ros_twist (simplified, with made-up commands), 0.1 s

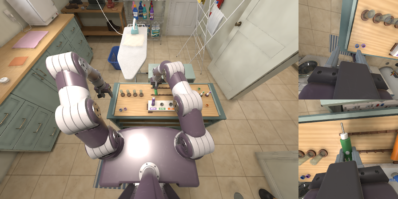R 581 -54 105, 15 3 -99, 11 -99 -1, 25. L 426 329 189, 0 0 -100, 0 -100 0, 52. Base. Head 0 60. Camera 10 2 858, 49 0 -87, 0 -100 0

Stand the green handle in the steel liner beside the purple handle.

right_twist: {linear: {x: -0.075, y: -0.016, z: 0.130}, angular: {x: 0.09, y: -0.63, z: 0.34}}
right_gripper: {position: 0.020}
left_twist: {linear: {x: 0.000, y: 0.000, z: 0.000}, angular: {x: 0.00, y: 0.00, z: 0.00}}
left_gripper: {position: 0.052}
cmd_vel: {linear: {x: 0.000, y: 0.000}, angular: {z: 0.00}}
head: {pan: 0.00, tilt: 0.00}
